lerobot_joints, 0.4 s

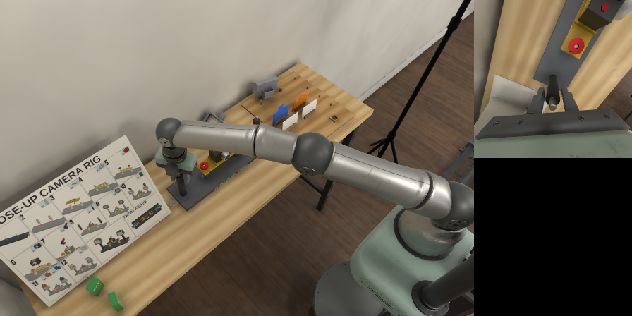R joints -38 67 -13 38 13 75 88, 642 401 106, 1 1 -100, -85 -52 -1, 33. Torso joints 577. Base. Camera 85 679 1060, 42 -39 -82, -67 -74 1
{"j1.pos": -37.9, "j2.pos": 66.9, "j3.pos": -13.5, "j4.pos": 38.4, "j5.pos": 12.9, "j6.pos": 75.1, "j7.pos": 87.7, "grip.pos": 30, "t1.pos": 577.0, "forward.pos": 0.0, "left.pos": 0.0, "turn_left.pos": 0.0}

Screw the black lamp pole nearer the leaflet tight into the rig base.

{"j1.pos": -35.3, "j2.pos": 67.3, "j3.pos": -5.7, "j4.pos": 36.9, "j5.pos": 5.6, "j6.pos": 75.8, "j7.pos": 40.2, "grip.pos": 30, "t1.pos": 577.0, "forward.pos": 0.0, "left.pos": -0.1, "turn_left.pos": 0.0}
